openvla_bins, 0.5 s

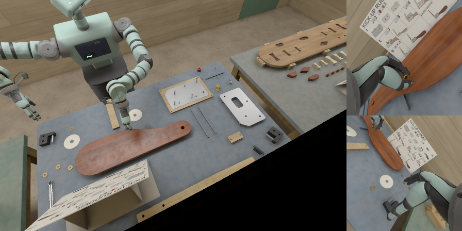R -681 -23 798, 3 52 86, 59 68 -43, 81, tips 13 -10 103, 18 89 104, 3 90 105. L -233 54 845, 3 53 85, -37 -79 50, 11, tips 13 -27 104, 20 -50 105, 5 -51 105. Base. Camera 845, -3 -52 -85

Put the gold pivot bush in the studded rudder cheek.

128 128 128 128 128 128 255 128 128 128 128 128 128 128 128 128 192 65 162 128 126 126 0 128 126 127 128 129 127 128 128 128 128 128 128
